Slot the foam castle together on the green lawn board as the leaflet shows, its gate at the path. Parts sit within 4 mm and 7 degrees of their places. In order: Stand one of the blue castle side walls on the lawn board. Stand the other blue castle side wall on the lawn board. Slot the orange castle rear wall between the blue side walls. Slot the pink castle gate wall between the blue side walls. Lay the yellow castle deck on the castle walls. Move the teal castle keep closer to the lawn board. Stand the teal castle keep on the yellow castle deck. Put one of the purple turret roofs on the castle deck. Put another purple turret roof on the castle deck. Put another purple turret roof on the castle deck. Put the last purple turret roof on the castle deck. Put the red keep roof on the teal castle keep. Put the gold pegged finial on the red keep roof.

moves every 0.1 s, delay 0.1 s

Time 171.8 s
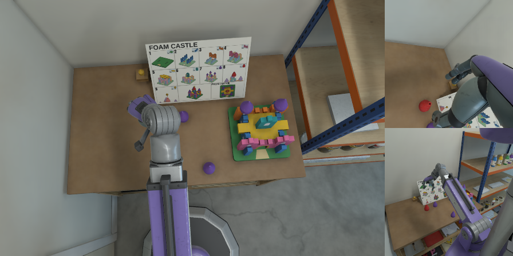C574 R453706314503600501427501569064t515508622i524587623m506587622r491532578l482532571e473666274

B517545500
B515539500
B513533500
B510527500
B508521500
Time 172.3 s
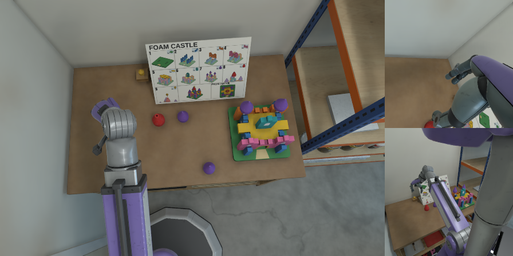C574 R430706313503600501427501569064t515508622i524587623m506587622r491532578l482532571e451666273

B506514500
B503508500
hold
hold
hold
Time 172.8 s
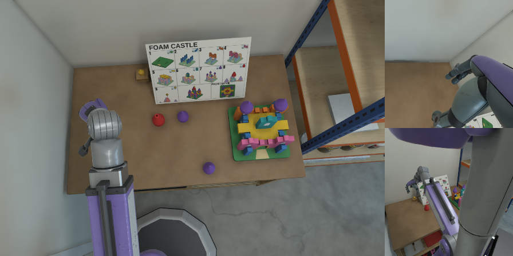C574 R424706312503600501427501569064t515508622i524587623m506587622r491532578l482532571e447666272

hold
hold
R509508504500503500500
R518517510500507500500
R525524514500508501500
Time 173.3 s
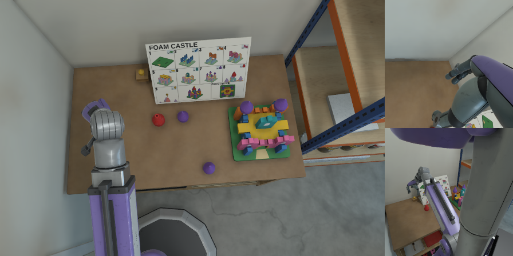C574 R428710314503600501431501572064t515508622i524587623m506587622r491532578l482532571e449669273

R529528516500508501500
R532531518500509500500
R534534519500510500500
R534534519501509500500
R535535519501509500500
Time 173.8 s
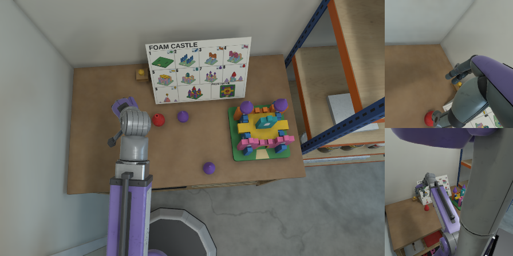C574 R445727324501600500444500583064t515508622i524587623m506587622r491532578l482532571e461683279

R535534519500509499500
R535535519500509499500
R534535519501509500500
R533535519501509500500
R534535519500509500500
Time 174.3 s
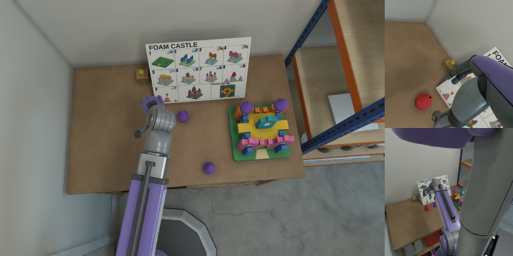C574 R464747334500600500458500591064t515508622i524587623m506587622r491532578l482532571e474699286

R534536519500509499500
R533536519501509499500
R532537518501509500500
R529536517500509500500
R526535515500508499500
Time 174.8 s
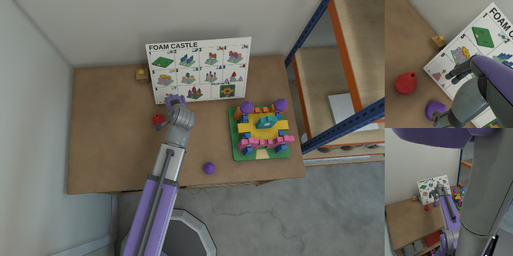C574 R482767344499600499474500597064t515508622i524587623m506587622r491532578l482532571e486715294

R520533511501507499500
R513529507501505500500
R506517503
R501506500500501499500
hold
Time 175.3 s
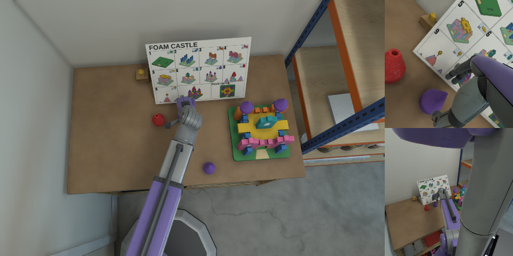C574 R488779348500600500481500598064t515508622i524587623m506587622r491532578l482532571e489725297

hold
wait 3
R499499500
hold
hold
hold
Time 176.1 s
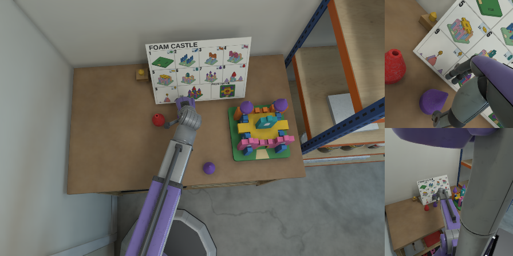C574 R488779348500600500481500598064t515508622i524587623m506587622r491532578l482532571e489725297

R500509499
R500518499
R500522499
R501521500
R500517500
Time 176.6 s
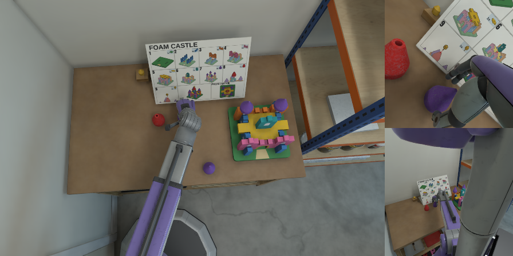C574 R488788348500600500481500598064t515508622i524587623m506587622r491532578l482532571e489733298

R500512500
R500509499
R500506499
R500502499
hold
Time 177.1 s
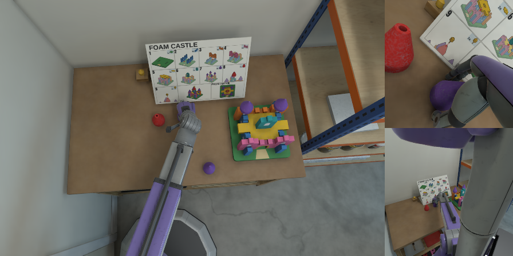C574 R488793348500600500481500598064t515508622i524587623m506587622r491532578l482532571e489737298

hold
Rt500502500i500496500m500498501
Rt500505500i500493500m500495501
Rt500509500m500492500
Rt500511500i500493500m500490500
Ri500494500m500495500
Rt500502500m500499500
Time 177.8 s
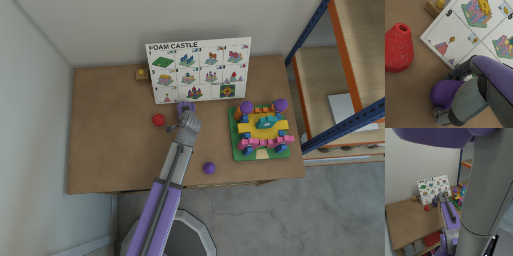C574 R488793348500600500481500598048t515516622i524579623m506579623r491532578l482532571e489737298

Rt500499499i499498500m500498499r500499499l501500499
Rt500504499i499496500m500495499r500499496l501500497
R500498500t501509498i499495500m500494499l502499496
R500489500t501510498m500496499r500499496l502499496
R499480500t501513498i500492500m500493499r500499496l502500496
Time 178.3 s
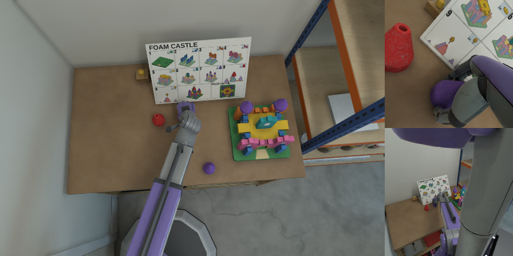C574 R488792348500600500481500598046t515516622i524577623m506577623r492531575l482531567e489735298

R499477500499501495500m500492499r500499496l501499496
R498478501497502490500t500512498i499491499r500499496l501499496
R497476503495503486500t500513498r500499496l501499496
R497473504495503484500i499493499r500499496
R497469504495504483500t501513498r500499496l501500497
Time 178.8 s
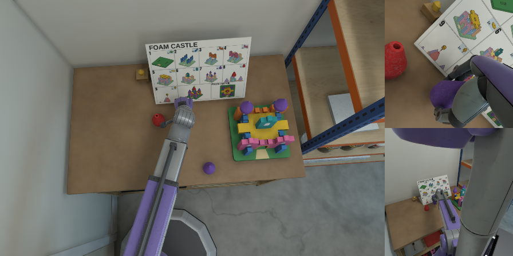C574 R487779349516599494485508599045t515516622i524576623m506576623r492529570l484530561e480722301

R496467504494504483500r500499496
R496466505494503482500
R497465506494503482500r500500496l500501499
R497465506494503482500
R496466505494503482500
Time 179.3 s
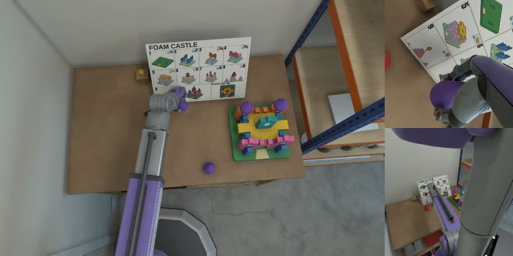C574 R487761351545587482497522598045t515515622i524576623m506576623r492528566l484530558e464708309

R496465505494504482500
R497465505494504482500r500500497
R498465505494503482500
R498465505494503482500
R497465506494503482500
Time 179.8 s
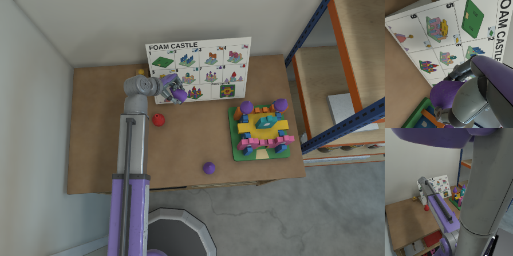C574 R486741353569566470512531594045t515515622i524576623m506576623r492528564l483531557e450698318

R497466505494503481500
R498466505494504481500
R499466505494504482500
R499468505493503482500
R499468505493503482500
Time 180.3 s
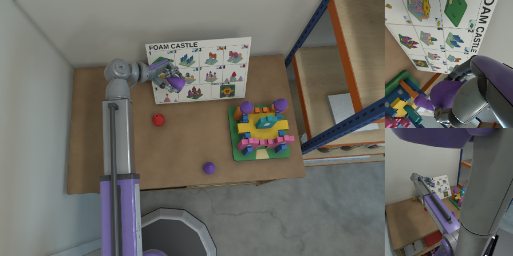C574 R486722356584536459529534589045t515515622i524576623m506576623r492528564l483531557e439693328

R499469505494504482500
R499471504494504482500
R500472504493503482500
R500474504493503482500
R500477504494504482500
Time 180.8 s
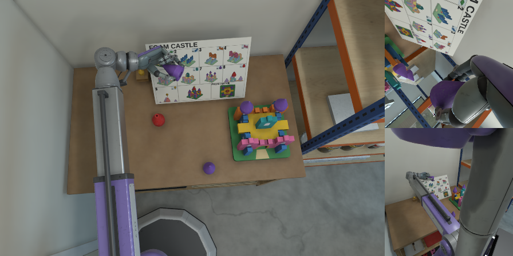C574 R485704358587503451546532583045t515515622i524576623m506576623r492528564l483531557e432693337

R500483504494503483500
R501493503494503485500
R501503501496502488500
R501505500497501492500
hold
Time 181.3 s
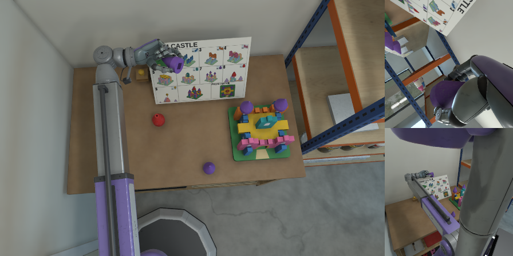C574 R485699360582476448557525578045t515515622i524576623m506576623r492528564l483531557e431702341

hold
hold
hold
R502500499
hold
hold
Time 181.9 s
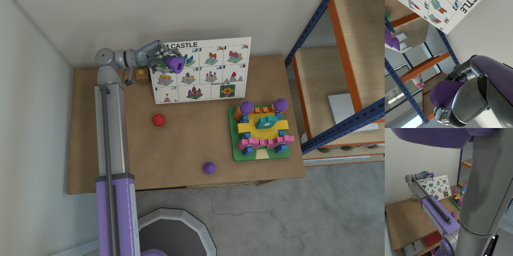C574 R485699360581474448558525577045t515515622i524576623m506576623r492528564l483531557e432702341

hold
R506493496503501504500
R512487494506502507500
R521490490508502510500
R529499487510502513500t502514498
R536505484511502514500
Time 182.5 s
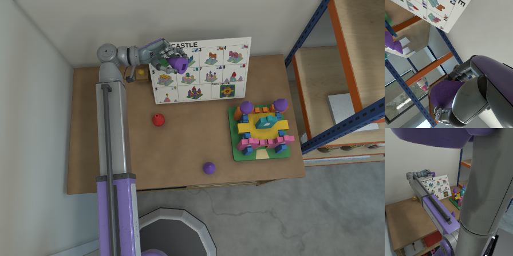C574 R492697357582489444557525578045t515515622i524576623m506576623r492528564l483531557e439693339

R539509483511503515500
R541511482511503516500
R542512481512503515500
R544513480512503515500
R545514480512502515500
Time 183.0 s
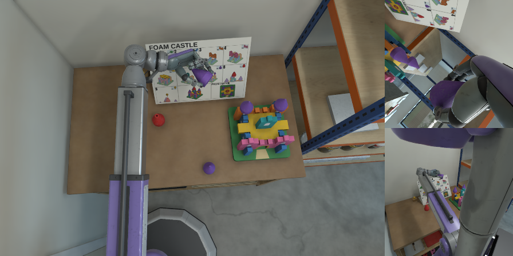C574 R514704347577524441555523580045t516516622i524576623m506576623r492528564l483531557e462685329

R545515480512502516500
R545515480512503516500
R546516480512503515500
R546517479512503515500
R545517479512502515500
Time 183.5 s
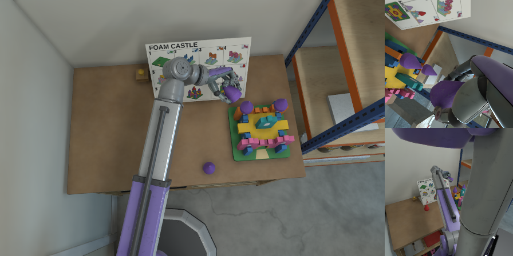C574 R538714337562557446553520582045t516516622i524576623m506576623r492528564l483531557e491682315

R546517479512502515500
R546518479512503515500
R545519479511503515500
R545519479512503515500t500513498
R544519480512503515500
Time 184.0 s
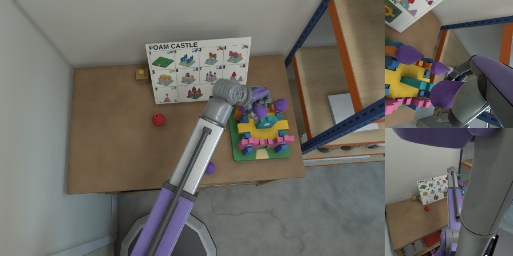C574 R562726326539582458552517584045t516516622i524576623m506576623r492528564l483531557e522683299

R544520480512503515500
R542520480512502515500
R539520481511502514500
R535521483511503514500
R528521487510503512500
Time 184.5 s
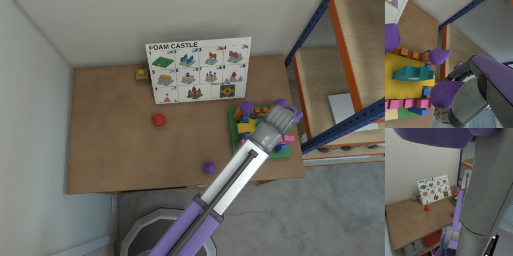C574 R584738316512596477552514584045t515515622i524576623m506576623r492528564l483531557e552689283

R521522490508502510500
R511521494505501506500
R504520497
R500512499
R499503500500500500500
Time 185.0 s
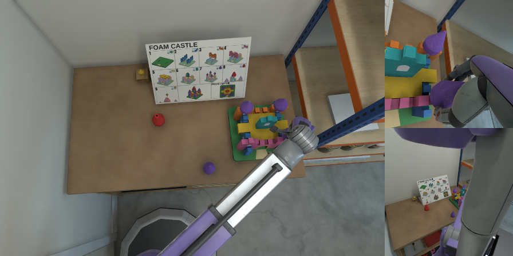C574 R591750313499599487553512584045t515515622i524576623m506576623r492528564l483531557e561698277

hold
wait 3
R498499500
R497499500
hold
hold
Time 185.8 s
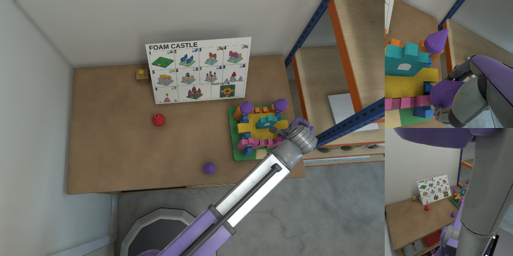C574 R591750313499599487553512584045t515515622i524576623m506576623r492528564l483531557e561698277

R499499500
hold
R499500500
R499504499
R499507499
R499507499
R499504499
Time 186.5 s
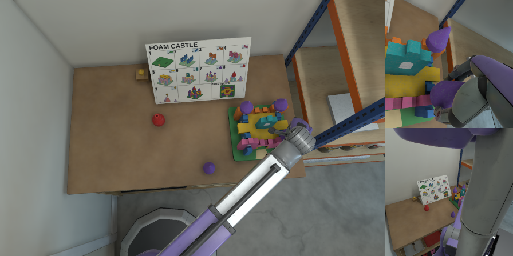C574 R591753313499599487553512584045t515515622i524576623m506576623r492528564l483531557e561701277

R500501497501500500500
R500501496502500500500
R499501496505500500500
R499502497508500500500
R499504498509500500500
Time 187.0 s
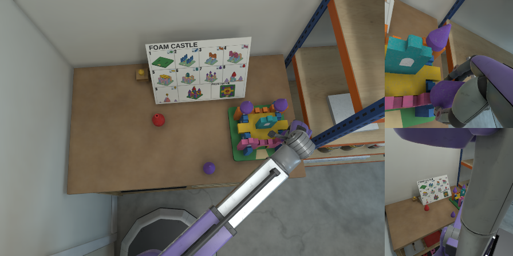C574 R591754312499600494553506585045t515515622i524576623m506576623r492528564l483531557e561703273

R499504498508500501500
hold
hold
hold
R500503500t501508499i500496500m500496499r500500499l501500500
R500507500t500501500i500499500m500499500r500500499l501500500
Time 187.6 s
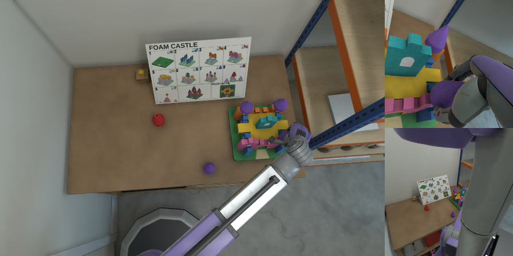C574 R591755311498600501552500585045t515515622i524576623m506576623r492528564l483531557e561706269

R500505500t500499500i500501500m500501500r499500500l500500501
Rr499500500l500500501
Rt500499500i500501500m500501500r499500500
Ri500501500m500501500r500500499
Rt500496500i500504500m500504500
Rt500492500i500509500m500509500r500500503l500500502
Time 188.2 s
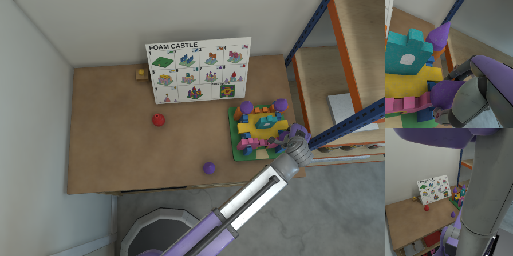C574 R591757311498600501552500585051t515513622i524578623m506578623r492528565l483531557e561707270

Rm500509500r500502509l500500508
Rt500497500l500500506
R499497499t500502500m500502500r499501505l500501509
R499488499r499501505l500502507
R499478500500500499500r499501503l500501504
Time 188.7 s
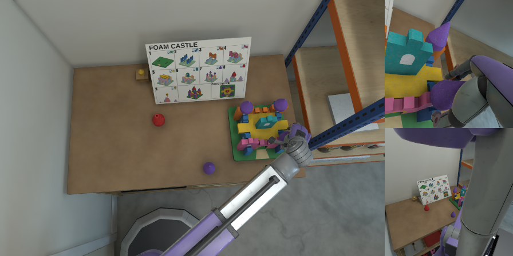C574 R591756311498600501553500585064t515508622i524586623m506587623r492530574l482531566e561706269

R497469499501498498500i499500500r500501503l500501502
R492465498501496496500l500501502
R483467495500491495500
R474474493498485495500l500501502
R469482492497483495500
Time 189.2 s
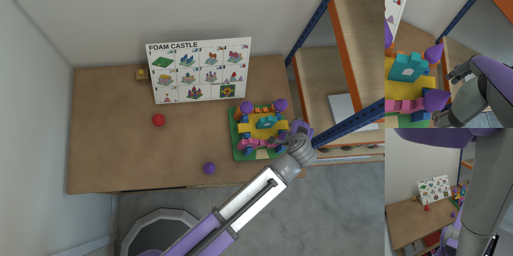C574 R585739309506600501540497591063t515509622i523587623m506587623r492531578l482532569e555693266

R466488491497482496500
R465493489497482497500l500500501
R465496489497482497500
R465497489498482497500
R464499489498482497500
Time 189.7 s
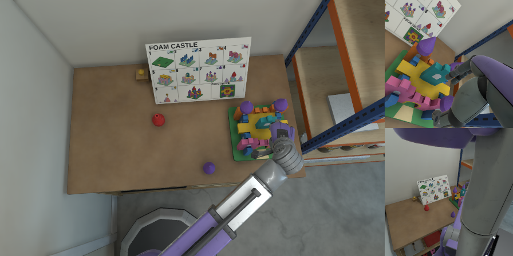C574 R567736304514599499508500600063t515509622i523587623m506587623r492531578l482532570e543689260

R464501489498482497500
R465502489498482498500
R465503488498482498500
R465505488498482498500
R466506489499482498500
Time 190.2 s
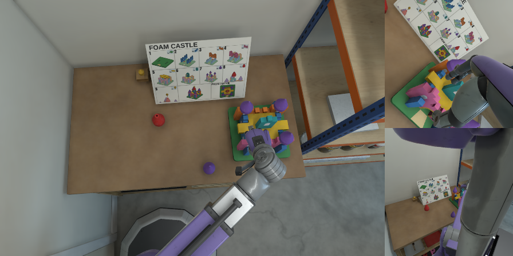C574 R548737298520598501474504597063t515509622i523587623m506587623r492531578l482532570e530690255

R467508489499482498500
R467510488499481499500
R468512489499481500500
R472514493499482500500
R476517496499482501500
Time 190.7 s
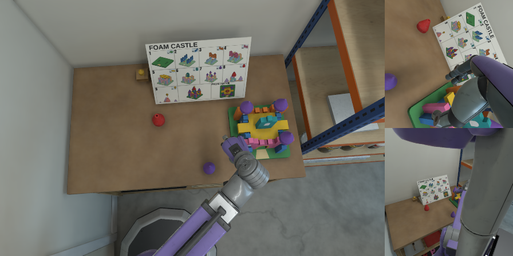C574 R531742293521597507444506582063t515509622i523587623m506587623r492531578l482532570e521694251

R477523496499481503500
R478530495498482504500
R479537492497485505500
R479542490496487507500
R483543490495491508500
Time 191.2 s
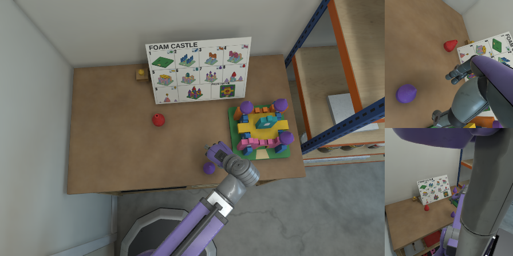C574 R519760290511599509421503561063t515509622i523587623m506587623r492531578l482532570e520709253

R488542492494495508500
R494539495494498506500
R498532499495499505500
R500519500497499503500
hold
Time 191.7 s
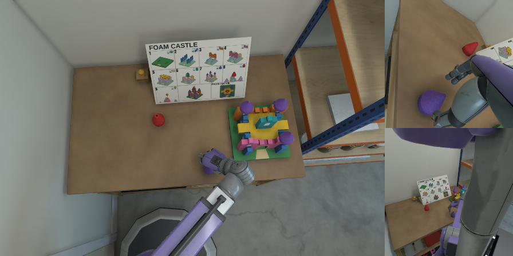C574 R515779288500600500417500556063t515509622i523587623m506587623r492531578l482532570e523725257

hold
hold
R499509500t500499500
R500519500
R500522500
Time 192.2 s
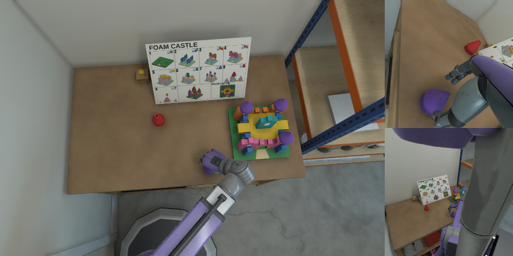C574 R515783288500600500417500556063t515508622i523587623m506587623r492531578l482532570e523728257

R500520500
R500516500
R500513500
R499509500
R499506500
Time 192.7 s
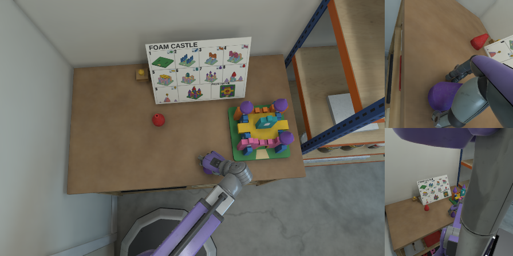C574 R515792288500600500417500556063t515508622i523587623m506587623r492531578l482532570e524735257

R500503500
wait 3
Rt500504500i500498500m500496500
Rt500508500i500495500m500493500
Rt500511500i500492500m500490500
Rt500509500i500490500m500495500
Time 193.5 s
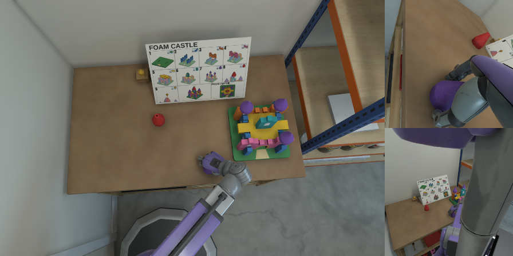C574 R516793288500600500417500556055t515513622i523583623m506582623r492531578l482532570e524736257

Ri500498500m500494500
Rt500495500i500503500m500498500
Rt500500499i500501500m500496499r500500499l501500500
Rt500506498i500497500m500494498r500499496l501499497
Rt500510498i500494500m500493498l502499496
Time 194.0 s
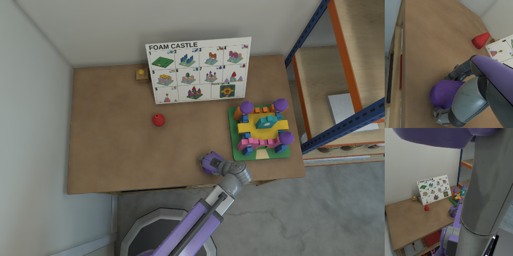C574 R516793288500600500417500556049t515515622i523580623m506577623r492531577l482532569e524736257

Rr500499496
R499494500t500511498i500494499m500490498r500499496l502500496
R499484500t500513498i500493499m500489498r500499496l501499496
R500479500500503502500r500499496
R502481501500507505500r500499496l501499496
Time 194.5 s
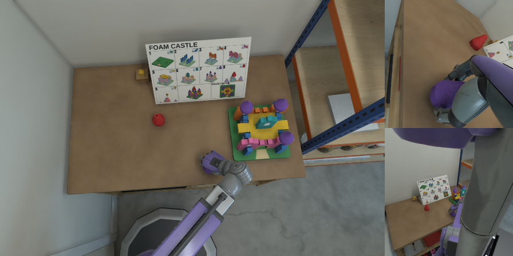C574 R515787288499600500418499558045t515515622i524576623m506575623r492529572l483531563e524732257

R504483503502510507500t501514498r500499496l501500496
R505482505504513507500
R506480505504516508500i499496500r500499496l500500498
R507478506504516508500
R508476506505515509500r500500496l500501498
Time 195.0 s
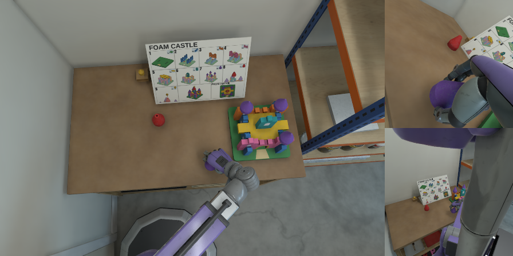C574 R518776290486599508436485576045t516515622i524576623m506575623r492528567l483530558e527727251

R508475507505515510500
R509474507505514511500
R510472507505513513500
R512471507505512514500m500491498r500501498
R513471507504511514500
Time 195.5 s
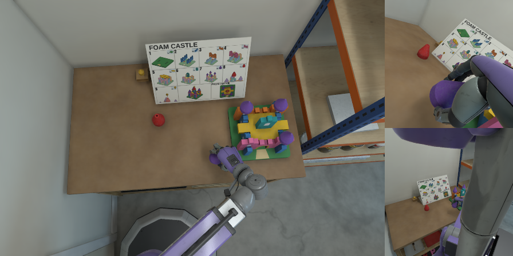C574 R523762295469592522463466587045t516515622i524576623m506575623r492528565l483531556e533722246

R513471507504510515500
R513471507505510516500
R514470507505509516500
R516469506505507516500
R517468505505506517500
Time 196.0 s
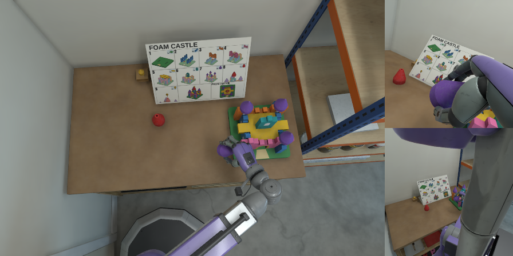C574 R531744299449578537490452587045t516515622i524576623m506575623r492529564l483531556e541718243

R517469505505506518500
R517469505505504518500
R519469504505502518500
R520469503505501518500
R520468503505500518500
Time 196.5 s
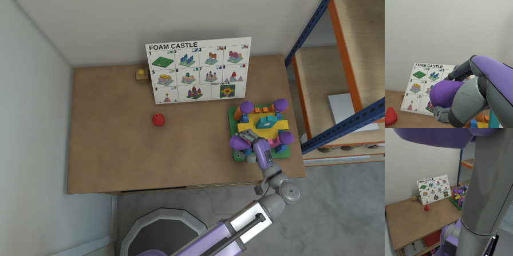C574 R540726301429553546513445583045t516515622i524576623m506575623r492529564l483531556e553715243

R520469502505498518500
R522469501505497518500
R522469500506496518500
R522469499506495518500
R523470498505495518500
